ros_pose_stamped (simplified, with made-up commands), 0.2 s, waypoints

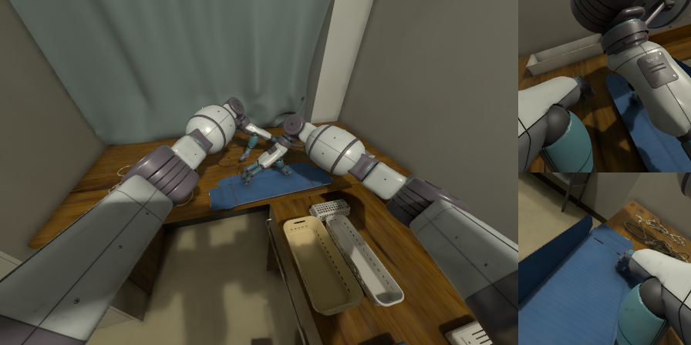R 775 -136 97, -4 1 -100, -19 98 2, 119, tips 21 -45 129, 29 159 131, 6 160 131. L 882 -131 143, -31 -4 -95, -14 99 0, 119, tips 21 44 130, 30 -160 130, 6 -160 131. Base. Head -9 40. Camera 226 -12 611, 76 -11 -64, -15 -99 0
right_pose: {position: {x: 0.7749, y: -0.1359, z: 0.0972}, orientation: {x: 0.095, y: -0.995, z: -0.009, w: 0.021}}
right_gripper: {position: 0.1190}
right_thumb: {thumb_x: 0.0207, thumb_y: -0.0452, thumb_z: 0.1293}
right_index: {index_x: 0.0294, index_y: 0.1592, index_z: 0.1306}
right_middle: {middle_x: 0.0056, middle_y: 0.1604, middle_z: 0.1313}
left_pose: {position: {x: 0.8825, y: -0.1311, z: 0.1428}, orientation: {x: 0.071, y: -0.985, z: 0.009, w: 0.157}}
left_gripper: {position: 0.1190}
left_thumb: {thumb_x: 0.0210, thumb_y: 0.0442, thumb_z: 0.1303}
left_index: {index_x: 0.0302, index_y: -0.1597, index_z: 0.1305}
left_middle: {middle_x: 0.0060, middle_y: -0.1603, middle_z: 0.1311}
base: {forward: 0.0000, left: 0.0000, turn_left: 0.000}
head: {pan: -0.148, tilt: 0.699}

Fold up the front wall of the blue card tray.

right_pose: {position: {x: 0.7773, y: -0.1375, z: 0.0842}, orientation: {x: 0.091, y: -0.995, z: -0.007, w: 0.030}}
right_thumb: {thumb_x: 0.0167, thumb_y: -0.0392, thumb_z: 0.1332}
right_index: {index_x: 0.0293, index_y: 0.1594, index_z: 0.1305}
right_middle: {middle_x: 0.0013, middle_y: 0.1494, middle_z: 0.1364}
left_pose: {position: {x: 0.8854, y: -0.1318, z: 0.1399}, orientation: {x: 0.071, y: -0.985, z: 0.009, w: 0.156}}
left_thumb: {thumb_x: 0.0210, thumb_y: 0.0443, thumb_z: 0.1303}
left_index: {index_x: 0.0304, index_y: -0.1598, index_z: 0.1305}
